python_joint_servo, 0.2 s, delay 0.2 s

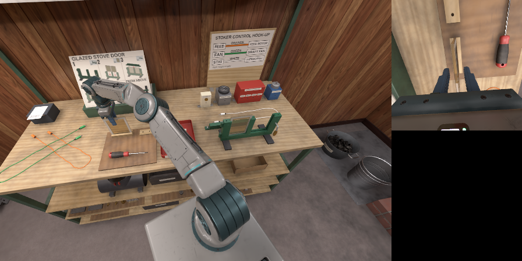R joints -4 75 53 39 -52 81 -37, 737 222 137, 0 -1 -100, -94 33 0, 29. Torso joints 590. Base. Head -28 50. Camera -8 114 777, 57 -30 -77, -47 -88 0
arm.servo_j([-0.064, 1.313, 0.923, 0.674, -0.907, 1.412, -0.641])
arm.gripper.move(0.029)
torso.move(0.590)
base.move(0.000, 0.000, 0.000)
head.move(-0.489, 0.872)

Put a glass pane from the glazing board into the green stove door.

arm.servo_j([-0.067, 1.310, 0.925, 0.661, -0.902, 1.427, -0.648])
arm.gripper.move(0.000)
